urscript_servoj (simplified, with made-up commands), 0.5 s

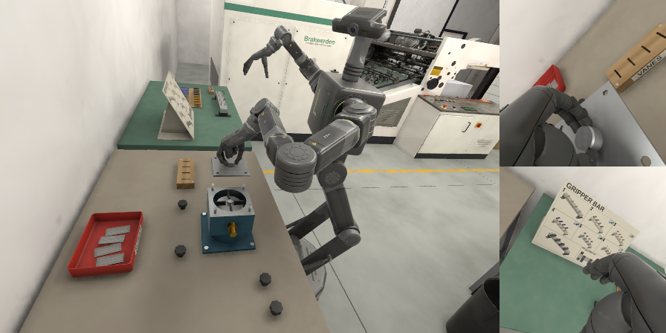R joints 122 91 -84 125 -89 91 -146, 332 -386 365, 0 0 -100, 100 0 0, 96, tips 15 -12 123, 21 106 124, 4 106 125, -13 107 122, -28 104 102. L joints 76 49 -81 132 45 -101 86, 399 189 167, -2 11 -99, -98 -20 0, 27, tips 15 -26 124, 24 -68 126, 6 -68 125, -10 -43 56, -22 -42 51. Torso joints 391. Base. Camera 373 945 641, -5 -84 -54, -99 -2 13
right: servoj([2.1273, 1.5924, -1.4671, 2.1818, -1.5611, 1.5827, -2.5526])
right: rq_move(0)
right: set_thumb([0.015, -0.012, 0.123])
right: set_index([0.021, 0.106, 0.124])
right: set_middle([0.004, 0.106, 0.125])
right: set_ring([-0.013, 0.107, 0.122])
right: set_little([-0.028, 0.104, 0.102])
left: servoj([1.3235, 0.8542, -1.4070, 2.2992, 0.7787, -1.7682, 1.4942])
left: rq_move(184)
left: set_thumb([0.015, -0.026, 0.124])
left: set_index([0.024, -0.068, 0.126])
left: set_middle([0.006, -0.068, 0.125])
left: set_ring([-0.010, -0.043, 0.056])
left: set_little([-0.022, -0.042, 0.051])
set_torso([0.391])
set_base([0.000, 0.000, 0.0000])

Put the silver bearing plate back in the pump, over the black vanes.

right: servoj([2.1273, 1.5934, -1.4669, 2.1821, -1.5609, 1.5826, -2.5531])
left: servoj([1.3661, 1.2218, -1.2458, 2.3501, 0.9548, -1.6302, 1.2285])
left: rq_move(223)
left: set_thumb([0.017, -0.043, 0.119])
left: set_index([0.023, -0.058, 0.123])
left: set_middle([0.006, -0.060, 0.122])
left: set_little([-0.021, -0.041, 0.051])
set_base([0.000, 0.000, 0.0001])
